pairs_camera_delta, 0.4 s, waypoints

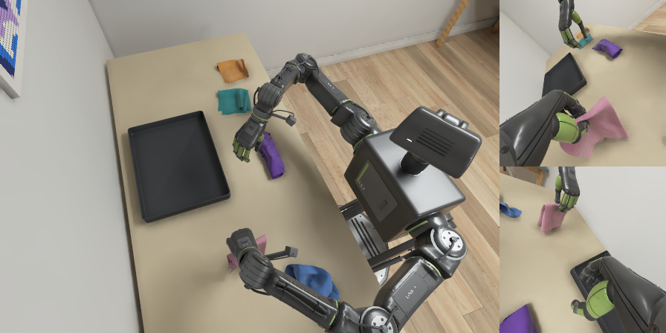R 7 -45 1066, 0 52 85, -66 64 -39, 40, tips 15 19 124, 21 74 125, 4 74 125, -12 75 122, -27 77 110. L -8 250 921, -2 51 86, 33 82 -47, 0, tips 17 -44 122, 21 -60 125, 4 -59 125, -13 -56 122, -27 -57 110. Base. Camera 1835, 0 -52 -85

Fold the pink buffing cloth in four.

R: position x=+0 y=+0 z=+0 grip=-1 thumb thumb_x=+0 thumb_y=+0 thumb_z=+0 index index_x=+0 index_y=+0 index_z=+0 middle middle_x=+0 middle_y=+0 middle_z=+0 ring ring_x=+0 ring_y=+0 ring_z=+0 little little_x=+0 little_y=+0 little_z=+0 | L: position x=+3 y=-7 z=-6 grip=-1 thumb thumb_x=+1 thumb_y=-11 thumb_z=-4 index index_x=+0 index_y=+11 index_z=-4 middle middle_x=+0 middle_y=+2 middle_z=-1 ring ring_x=+0 ring_y=+0 ring_z=+0 | base forward=+0 left=+0 turn_left=+0.0
